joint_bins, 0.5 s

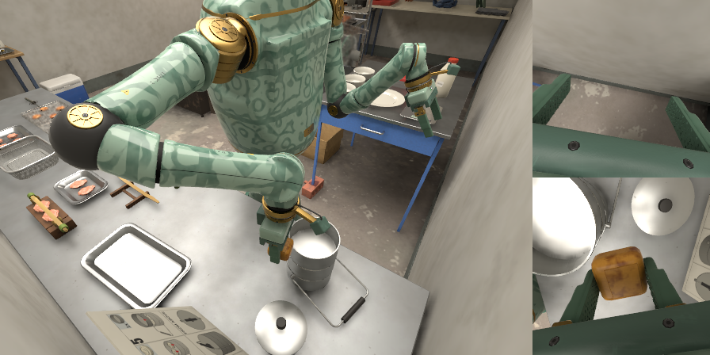R joints 60 85 -85 130 -135 84 8, 286 -367 185, -1 0 -100, 26 -96 0, 50. L joints 16 2 -7 130 52 -139 60, 449 214 269, 57 1 -82, 0 -100 -1, 110. Torso joints 446. Base. Camera 481 -663 699, -46 60 -66, 81 59 -2

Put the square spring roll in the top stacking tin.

134 107 127 128 120 144 66 101 128 128 128 128 128 128 128 255 128 128 128 128
